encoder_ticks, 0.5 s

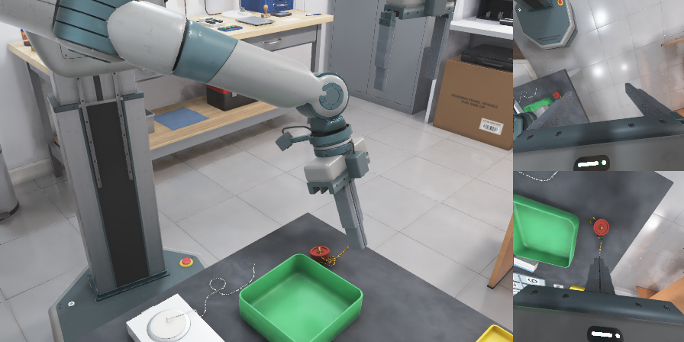R joints 89 -18 -117 55 -94 55 -123, 690 250 70, 33 14 -93, -39 92 0, 0. L joints -39 121 32 103 111 -75 28, 546 474 282, 0 0 -100, 0 100 0, 128. Torso joints 740. Camera 1122 -203 545, -75 44 -49, 50 86 0
3058,1838,722,2674,973,2675,651,0,1606,3419,2417,3220,3310,1193,2371,128,740

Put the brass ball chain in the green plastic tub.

3211,1916,787,2894,1008,2748,749,0,1606,3419,2417,3220,3309,1193,2371,128,740
